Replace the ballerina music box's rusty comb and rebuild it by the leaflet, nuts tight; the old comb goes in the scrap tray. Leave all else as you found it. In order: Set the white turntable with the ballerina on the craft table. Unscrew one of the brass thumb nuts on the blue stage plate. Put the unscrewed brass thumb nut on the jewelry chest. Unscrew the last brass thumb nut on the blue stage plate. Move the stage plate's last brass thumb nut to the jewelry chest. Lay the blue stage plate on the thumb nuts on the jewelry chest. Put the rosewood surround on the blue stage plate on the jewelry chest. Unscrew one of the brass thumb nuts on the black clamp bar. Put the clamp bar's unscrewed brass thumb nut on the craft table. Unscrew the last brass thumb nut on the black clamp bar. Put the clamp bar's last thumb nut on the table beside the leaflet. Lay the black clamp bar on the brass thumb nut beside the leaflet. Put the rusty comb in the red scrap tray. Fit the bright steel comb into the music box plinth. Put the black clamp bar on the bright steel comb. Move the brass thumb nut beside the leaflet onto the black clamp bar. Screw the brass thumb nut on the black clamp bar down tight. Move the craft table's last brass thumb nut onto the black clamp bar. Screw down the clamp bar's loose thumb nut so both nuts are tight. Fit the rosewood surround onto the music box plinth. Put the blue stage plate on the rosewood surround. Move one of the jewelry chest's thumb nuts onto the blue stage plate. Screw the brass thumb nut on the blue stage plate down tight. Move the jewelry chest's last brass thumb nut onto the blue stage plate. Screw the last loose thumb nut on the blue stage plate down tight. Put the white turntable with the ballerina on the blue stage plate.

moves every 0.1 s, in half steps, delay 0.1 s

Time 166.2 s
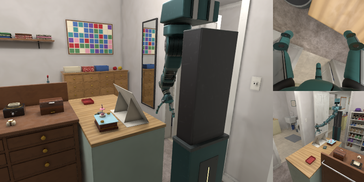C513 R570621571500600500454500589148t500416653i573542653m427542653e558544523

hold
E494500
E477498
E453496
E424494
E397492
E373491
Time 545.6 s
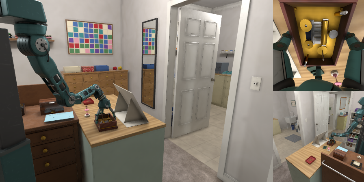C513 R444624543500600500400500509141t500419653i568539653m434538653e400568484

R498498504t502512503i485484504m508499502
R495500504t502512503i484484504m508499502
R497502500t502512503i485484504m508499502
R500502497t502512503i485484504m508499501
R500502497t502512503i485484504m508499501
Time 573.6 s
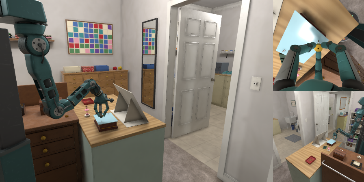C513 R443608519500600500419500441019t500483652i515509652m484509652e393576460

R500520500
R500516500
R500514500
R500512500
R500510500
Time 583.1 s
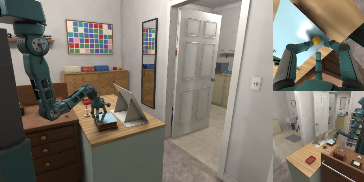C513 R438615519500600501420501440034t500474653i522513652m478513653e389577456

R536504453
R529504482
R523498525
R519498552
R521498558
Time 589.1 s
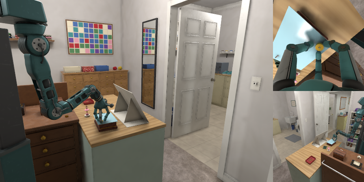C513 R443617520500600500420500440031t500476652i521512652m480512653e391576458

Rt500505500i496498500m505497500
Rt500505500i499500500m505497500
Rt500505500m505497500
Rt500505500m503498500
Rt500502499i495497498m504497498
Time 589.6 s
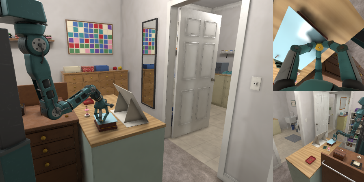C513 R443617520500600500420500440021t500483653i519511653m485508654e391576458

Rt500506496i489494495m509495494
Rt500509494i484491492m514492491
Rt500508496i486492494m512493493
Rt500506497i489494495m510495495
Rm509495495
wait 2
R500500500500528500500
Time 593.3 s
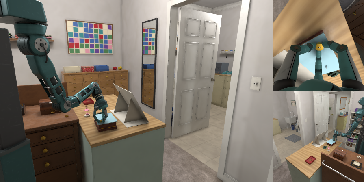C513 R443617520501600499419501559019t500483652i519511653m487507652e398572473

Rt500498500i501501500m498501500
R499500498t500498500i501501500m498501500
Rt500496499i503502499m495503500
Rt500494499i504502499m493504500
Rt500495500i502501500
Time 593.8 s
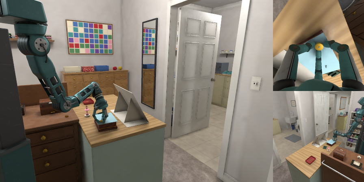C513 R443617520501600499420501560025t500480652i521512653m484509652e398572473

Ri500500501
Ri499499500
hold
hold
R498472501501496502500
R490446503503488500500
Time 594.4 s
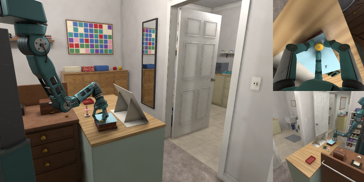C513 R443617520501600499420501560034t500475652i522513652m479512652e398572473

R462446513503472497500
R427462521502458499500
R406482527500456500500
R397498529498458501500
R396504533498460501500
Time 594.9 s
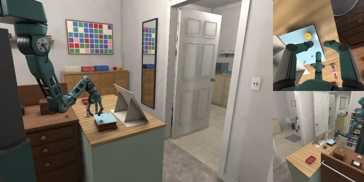C513 R429606524501600501407501536034t500475652i522513652m479512652e392573472

R396504533498460501500
R396504533498458501500
R394504531500456503500
R394504531500454503500
R399502531500454503500
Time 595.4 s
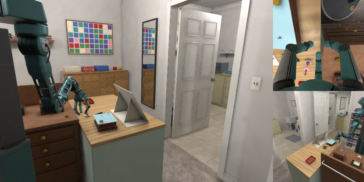C513 R401607532501600500400501497034t500475652i522513652m479512652e384574471

R407502529500458503500
R418504525501462502500
R431504523501468502500
R443502518501474502500
R457500514501480502500
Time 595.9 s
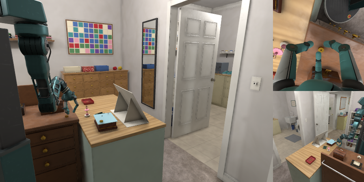C513 R377608539501600500408500461034t500475652i522513652m479512652e377573473

R469500510500486500500
R484500505500492500500
hold
R500500500500500503500
hold
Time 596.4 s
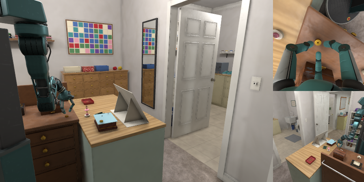C513 R370608542501600500413501450034t500475652i522513652m479512652e375573474

hold
hold
hold
R500514503
R500528503502500499500
R500536503
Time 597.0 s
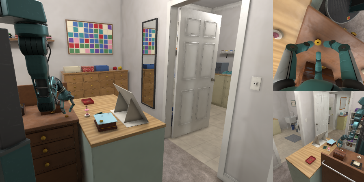C513 R370609542500600500413500451034t500475652i522513652m479512652e375573474

R500536500
R500528500
R500520500
R500512500
hold
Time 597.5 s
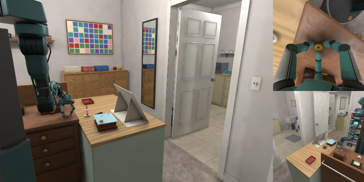C513 R370617542500600500413500451034t500475652i522513652m479512652e375573472

hold
Rt500502500i498499500m502499500
Rt500505500i496498500m504498500
hold
Rt500505500i496498500m504498500
Rt500505500i496498500m504498500
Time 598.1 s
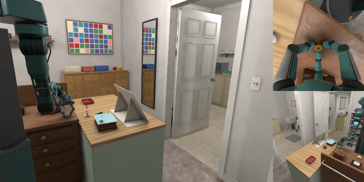C513 R370618542500600500413500451027t500478652i519511652m481511652e376573472

Rt500505500i496498500m504498500
R500500500t500502500i496498500m504498500
Rt500502499i498499499m503499499
Rt500505497i494496496m507496496
Rt500509495i490494494m510494494
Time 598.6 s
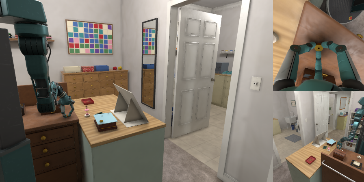C513 R370618542500600500413500451021t500482653i517510653m484509653e375573472

Rt500509496m511494494
Ri490494495
hold
hold
R500496500
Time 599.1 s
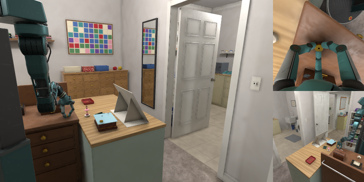C513 R370618542500600500413500451019t500483652i516509652m485509652e376573472

R500492500
R500488500
R500482500
R500468500
R504452502
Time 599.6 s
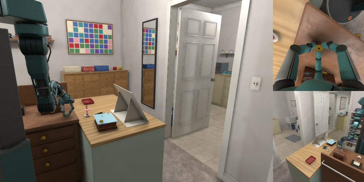C513 R370615542500600500413500451019t500483652i516509652m485509652e375573473

R531448506
R561454512
R586474518
R602494521
R607502521
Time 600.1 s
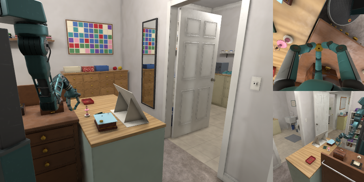C513 R384604545500600500413500451019t500483652i516509652m485509652e378572476

R607504521
R606504523
R606502523
R606502523
R604502521
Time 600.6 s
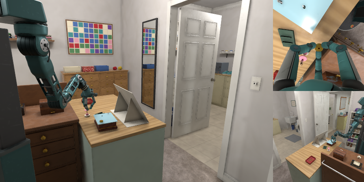C513 R413605551500600500413500451019t500483652i516509652m485509652e388571481

R599502520502498499500
R589502518
R577502515
R567502513
R556500512
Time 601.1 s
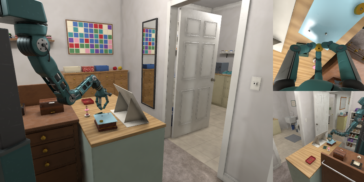C513 R437606556500600500414500450019t500483652i516509652m485509652e398566487

R547500511
R536500507
R525500505
R513500503
hold
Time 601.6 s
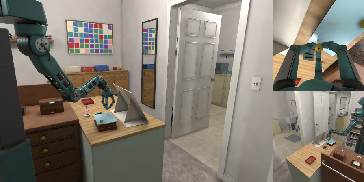C513 R448606558500600500413500450019t500483652i516509652m485509652e404563491

hold
hold
hold
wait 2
R501512502
R501526502
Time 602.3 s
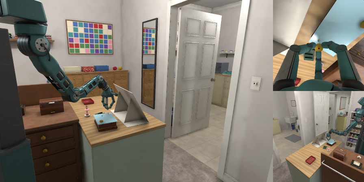C513 R448606558500600501414500450019t500483652i516509652m485509652e405563491

R501526502498500501500
R501520502
R501516502
R500514500
R499512498
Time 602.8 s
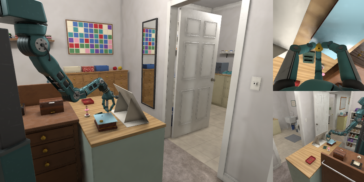C513 R448612559500600500414500450019t500483652i516509652m485509652e405563491

R500508500
R500508500
R500506500
R500508500
R500508500
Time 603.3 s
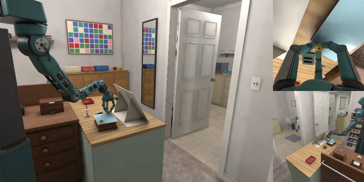C513 R448615559500600500414500450019t500483652i516509652m485509652e405563491

R500508500
R500508500
hold
hold
hold
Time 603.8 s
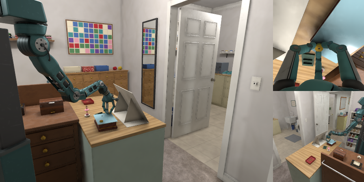C513 R448617559500600500414500450019t500483652i516509652m485509652e404563491

R500502500t500505498i492495497m508496497
Rt500502499i497498499m503499499
Rt500499500i501500500m499500500
Rt500499500i501501500m499501500
R500500500t500498500i502501500m498501500
R500498500t500498500i502501500m498501500
R499494498t500494500i504502500m496502500
R499494498m496502500
R508496504
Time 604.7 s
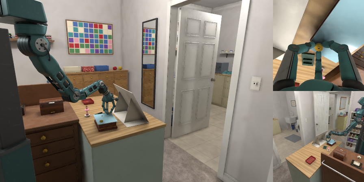C513 R448616559500600500414500450028t500477652i520511652m481511652e404563490

R519498511
R528498516
R527500517
R498500510
R463500502
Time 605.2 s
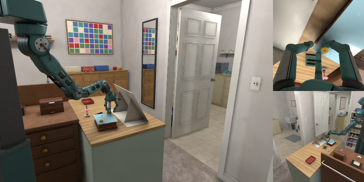C513 R453616562499600500414499450033t500475652i522512652m479512652e408560494

R443500500
R443500500
R475498485
R509500464
R529502453
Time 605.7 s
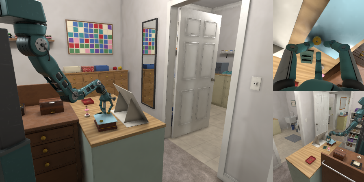C513 R443615560500600500414500450034t500474652i522513652m479512652e402563491

R531504449
R526504481t500504499
R526498525
R525500550
R526498554
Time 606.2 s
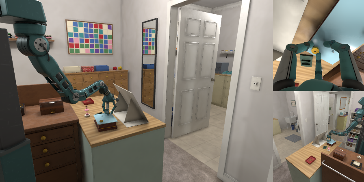C513 R450616556499600500414499449036t500475652i522513652m475515653e405564488

R501500533
R468500508
R445500496
R438500499t500499500
R458498506
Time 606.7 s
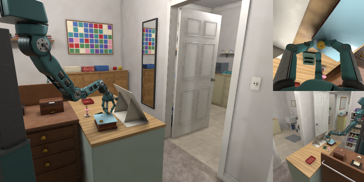C513 R445616561499600500414499450035t500475652i524514653m478513652e404562493

R484502505
R501502502
hold
R503498497500500500500
R499498498
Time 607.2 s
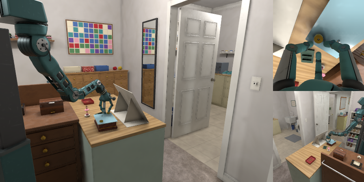C513 R442616562500600500414500450034t500474652i522513652m478513652e402563492

R499500498
R511500481
R524500463
R531500452
R529504451t500503500
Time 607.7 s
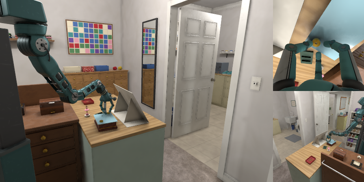C513 R445615558500600500414501449036t500471653i522513652m478513652e402564489

R525504483t500505499
R524498527t500502500
R527500550
R527500553
R501502530
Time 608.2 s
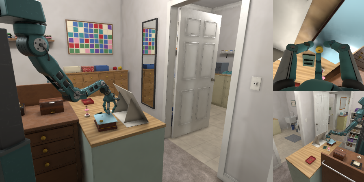C513 R452616559500600500414500449036t500475653i522513652m475514653e406562491

R465500508
R445498496
R441498497
R471498487i496498499
R509502467
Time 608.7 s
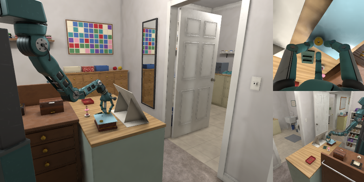C513 R443615561500600500414500450034t500475653i523513652m478513652e403563492

R529502453
R533504448
R528504477t500504498
R524498524t500502499
R525500550
